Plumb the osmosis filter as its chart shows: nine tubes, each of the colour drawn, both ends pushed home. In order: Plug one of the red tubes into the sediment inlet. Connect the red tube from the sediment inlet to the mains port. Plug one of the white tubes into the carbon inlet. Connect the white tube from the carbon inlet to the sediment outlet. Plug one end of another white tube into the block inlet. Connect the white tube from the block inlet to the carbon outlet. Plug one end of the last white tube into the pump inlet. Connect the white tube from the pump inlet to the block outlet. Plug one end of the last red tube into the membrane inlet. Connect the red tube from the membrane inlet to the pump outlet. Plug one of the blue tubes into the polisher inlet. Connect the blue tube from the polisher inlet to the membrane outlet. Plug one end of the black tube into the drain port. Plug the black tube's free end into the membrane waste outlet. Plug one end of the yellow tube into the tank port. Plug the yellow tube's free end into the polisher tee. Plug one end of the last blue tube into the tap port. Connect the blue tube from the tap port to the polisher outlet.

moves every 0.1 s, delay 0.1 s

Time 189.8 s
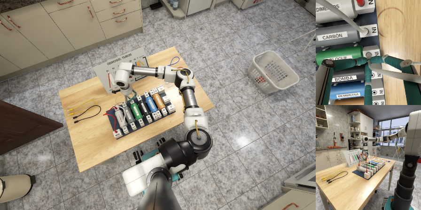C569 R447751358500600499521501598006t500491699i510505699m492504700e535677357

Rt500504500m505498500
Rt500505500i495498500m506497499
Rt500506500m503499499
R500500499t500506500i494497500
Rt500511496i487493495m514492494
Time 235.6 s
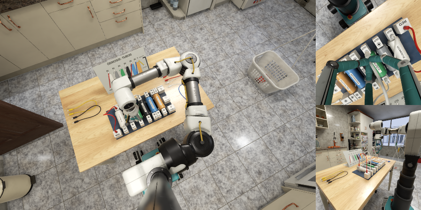C569 R463716311500600500421500561000t500497699i509502700m495504700e536649360

Re504495500
hold
R500498498
hold
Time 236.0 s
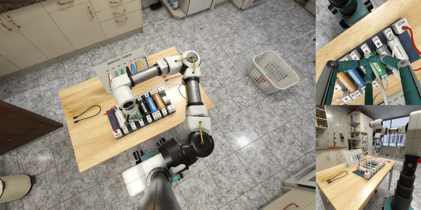C569 R463713311500600500421500561000t500497699i509502700m495504700e536646360

hold
hold
hold
hold
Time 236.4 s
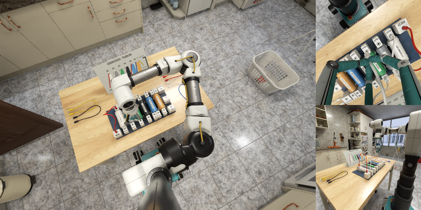C569 R463713311500600500421500561000t500497699i509502700m495504700e536646360

R499510499
R498522499
R497535499
R495541499
